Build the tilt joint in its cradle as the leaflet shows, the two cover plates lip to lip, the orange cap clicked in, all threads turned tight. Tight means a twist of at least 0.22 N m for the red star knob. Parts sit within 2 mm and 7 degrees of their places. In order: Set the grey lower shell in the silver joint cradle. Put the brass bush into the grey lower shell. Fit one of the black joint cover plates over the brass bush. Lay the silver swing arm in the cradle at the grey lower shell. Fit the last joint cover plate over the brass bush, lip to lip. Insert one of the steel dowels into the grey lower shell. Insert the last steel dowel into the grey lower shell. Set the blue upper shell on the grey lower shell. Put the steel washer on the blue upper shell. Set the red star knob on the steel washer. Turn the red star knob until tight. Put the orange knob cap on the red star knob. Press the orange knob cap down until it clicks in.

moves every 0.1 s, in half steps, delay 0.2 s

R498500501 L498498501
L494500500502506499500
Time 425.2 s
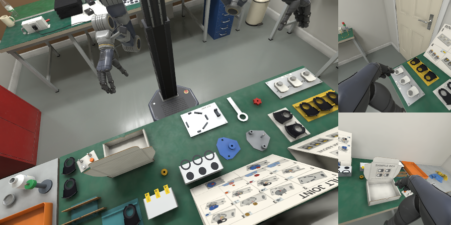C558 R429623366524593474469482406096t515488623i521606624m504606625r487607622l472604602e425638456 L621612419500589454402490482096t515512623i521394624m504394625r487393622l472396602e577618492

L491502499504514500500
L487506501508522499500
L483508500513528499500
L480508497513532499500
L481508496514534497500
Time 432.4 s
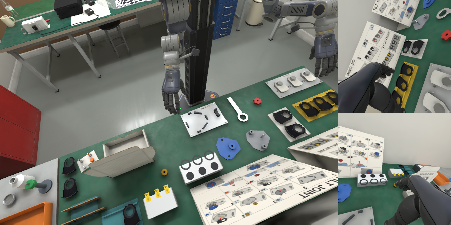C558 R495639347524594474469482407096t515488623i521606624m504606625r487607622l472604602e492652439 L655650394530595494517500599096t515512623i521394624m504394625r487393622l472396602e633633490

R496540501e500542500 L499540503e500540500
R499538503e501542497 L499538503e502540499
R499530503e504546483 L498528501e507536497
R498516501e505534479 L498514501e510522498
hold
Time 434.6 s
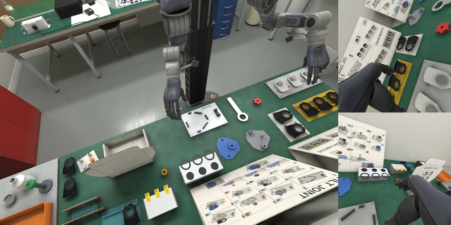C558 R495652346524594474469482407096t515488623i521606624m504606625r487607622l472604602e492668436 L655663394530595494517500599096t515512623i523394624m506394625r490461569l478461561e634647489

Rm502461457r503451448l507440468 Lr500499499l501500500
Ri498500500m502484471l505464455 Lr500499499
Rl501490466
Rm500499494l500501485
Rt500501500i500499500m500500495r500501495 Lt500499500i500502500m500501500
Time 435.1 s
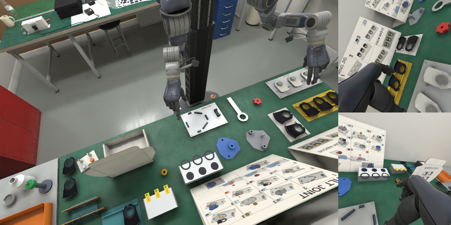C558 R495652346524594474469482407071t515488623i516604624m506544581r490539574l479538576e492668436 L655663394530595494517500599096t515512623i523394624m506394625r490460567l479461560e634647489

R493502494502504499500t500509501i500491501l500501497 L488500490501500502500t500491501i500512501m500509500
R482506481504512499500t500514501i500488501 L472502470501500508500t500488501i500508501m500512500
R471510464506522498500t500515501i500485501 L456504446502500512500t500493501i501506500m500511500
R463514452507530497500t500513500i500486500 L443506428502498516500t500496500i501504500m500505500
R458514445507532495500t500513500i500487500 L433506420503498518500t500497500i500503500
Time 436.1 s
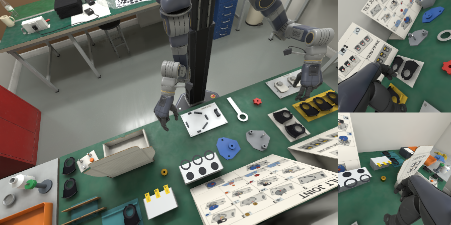C558 R482657330520595475439492421035t515512625i515581625m506544574r490540566l479539559e497669415 L635666369510599499516499599068t515493625i523410626m506410625r490460565l479461558e645647465

R464516456504528494500t501513498i501486498m500500498r500500498l500500498 L433508419501500521500
R473518469503520497500t500502500i500501500m500500499r500500499l500499500 L433506419501500519500
R484512485502512499500i499505500l500500501 L432506421501500519500e491486420
R494504496m500500501r500500501l500500501 L432508423501498519500e485484422
L434508422501498519500e478484425
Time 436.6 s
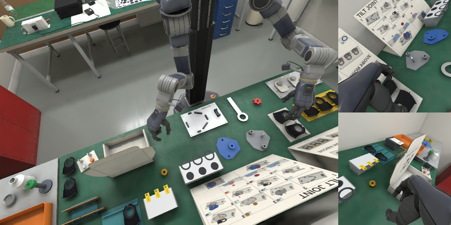C558 R472663317518595475419500441022t516521624i516572625m506544573r490540565l479539559e501667401 L614668345490599502516499599076t515498625i524408626m506407625r490460566l479461560e646645441

L433508420501498519500e472484425
L436512422501500519500
L440520427501500519500
L455526444499498513500
L472534466499498509500
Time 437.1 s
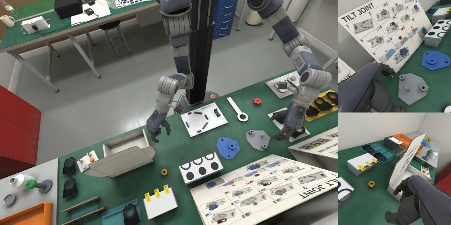C558 R471663316518595475418500442028t515517625i515576625m506544574r490540566l479539560e501666401 L595671323472596505515499599076t515499625i524408626m506407625r490460566l479461560e640640420

R499498503 L488528485
L497512497
hold
hold
hold
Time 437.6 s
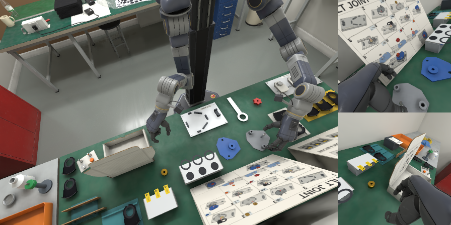C558 R471663316518595475418500442028t515517625i515576625m506544574r490540566l479539560e501666401 L589677316466594505514500599076t515499625i524408626m506407625r490460566l479461560e633640413

hold
R501498504 L501498504
L501496504
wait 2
L501502502
L501514502
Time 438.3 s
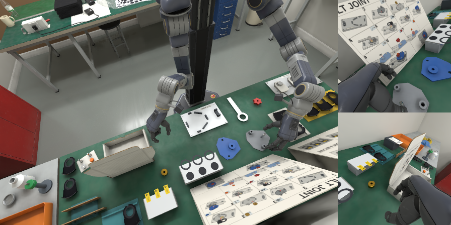C558 R471663316518595475418500442028t515517625i515576625m506544574r490540566l479539560e501666401 L589677316466594505514500599076t515499625i524408626m506407625r490460566l479461560e633641413

L501530504
L501538504
L499540503
L499534503
L501526502e497502499
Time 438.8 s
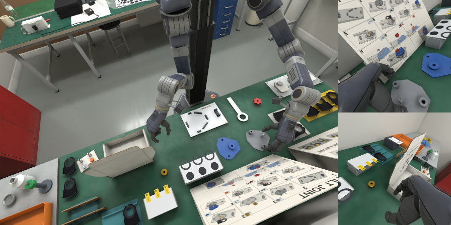C558 R471663316518595475418500442028t515517625i515576625m506544574r490540566l479539560e501667401 L590684316466594505514500599076t515499625i524408626m506407625r490460566l479461560e632643414

L501514502
hold
hold
Lt500497500i500503500m500504500
L499498503i500504500m500505500
Lt500497500i500504500m500505500
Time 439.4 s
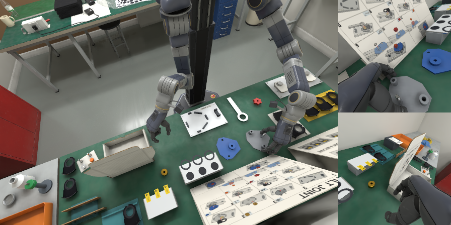C558 R471663316518595475418500442028t515517625i515576625m506544574r490540566l479539560e501667401 L590689316466594505514500599076t515498625i524408626m506407625r490460566l479461560e631644415

L499498503t500497500i500504500m501505500
Lt500497500i500504500m501505500
Lt500497500i500504500m500505500
Lt500497500i500504500m500505500
Lt500497500i500504500m500501500
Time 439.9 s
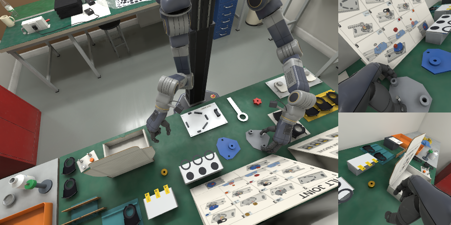C558 R471663316518595475418500442028t515517625i515576625m506544574r490540566l479539560e501667401 L590688316466594505514500599063t515494625i523415626m507416625r490460566l479461560e631644415

Lt500502500i500505500
Lt500501500i500499500
Lt500494500i500502500m500504500l500500499
Lt500487500i500505500m500507499r500500497l500500497
Lt501483499i500508499m500508498l501500497
Lm500508498r500500497
Lt501483498i499507499m500509498r500500497l501499498
